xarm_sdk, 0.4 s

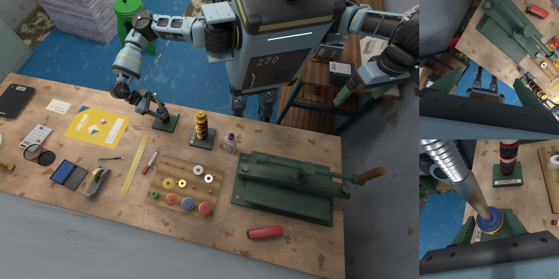R 86 -550 118, 17 69 -70, 97 -23 0, 62. L 427 61 496, 0 0 -100, 0 -100 0, 110. Base. Camera 694 -418 985, -42 7 -91, 20 98 -1
right.set_servo_cartesian([86.2, -550.1, 117.9, 179.9, -45.5, 76.8])
right.set_gripper_position(479)
left.set_servo_cartesian([426.8, 60.7, 495.9, -179.9, 0.1, 0.0])
left.set_gripper_position(850)
base.move(0.0, 0.0, 0.0)

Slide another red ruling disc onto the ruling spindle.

right.set_servo_cartesian([90.8, -585.5, 127.5, 179.3, -45.3, 76.4])
right.set_gripper_position(339)
